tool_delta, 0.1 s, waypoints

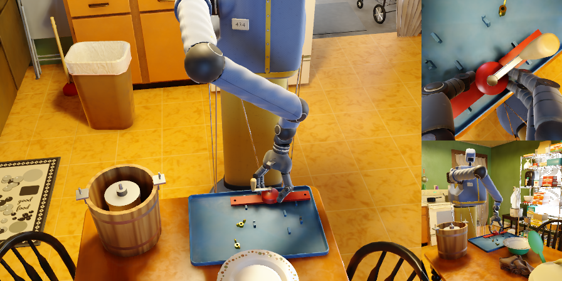R 154 1386 1381, -21 94 -27, -78 0 62, 60, tips 0 -42 176, 15 39 178, -15 41 178. Base. Camera 1436, -3 63 78, 100 5 0

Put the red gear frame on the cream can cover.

R502500494500500500482t500531492i500478495m500476495 B500501500
